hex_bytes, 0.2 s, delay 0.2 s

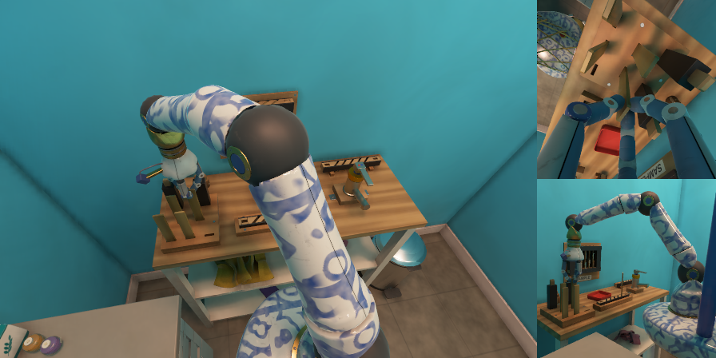R -222 541 445, 0 100 1, -18 -1 98, 5, tips 0 -11 147, 8 7 145, -8 7 145. Base. Camera 708, 0 74 67, 100 0 0

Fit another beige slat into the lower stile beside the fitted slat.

7287D27318107F96E7FFF800800800800800800800800800800800800
